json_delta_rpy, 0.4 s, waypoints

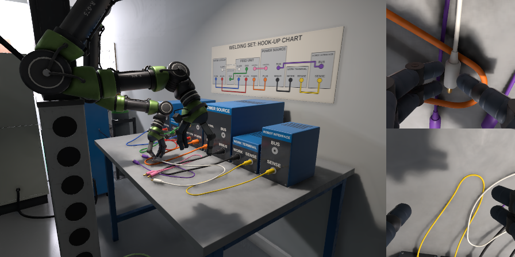R 229 -291 1002, 6 2 -100, -30 95 0, 84, tips 0 -51 145, 12 50 147, -12 50 147. L 282 127 840, 3 4 -100, -94 -35 -5, 13, tips 0 15 143, 12 -15 145, -12 -15 145. Base. Camera -178 -875 1230, 55 81 -22, 83 -56 0

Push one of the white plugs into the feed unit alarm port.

{"right": {"position": {"x": 0.0, "y": 0.2, "z": 0.0}, "thumb": {"thumb_x": 0.0, "thumb_y": -0.3, "thumb_z": 0.0}, "index": {"index_x": 0.0, "index_y": -0.3, "index_z": -0.4}, "middle": {"middle_x": 0.0, "middle_y": -0.2, "middle_z": -0.2}}, "left": {"position": {"x": -0.5, "y": 0.3, "z": -22.4}, "rotation": {"roll": -0.1, "pitch": 0.3, "yaw": -1.0}, "grip": 0.20, "thumb": {"thumb_x": 0.0, "thumb_y": 6.8, "thumb_z": 2.9}, "index": {"index_x": 0.0, "index_y": -5.3, "index_z": 1.8}, "middle": {"middle_x": 0.0, "middle_y": -5.4, "middle_z": 1.8}}, "base": {"forward": 0.1, "left": 0.0, "turn_left": 0.0}}
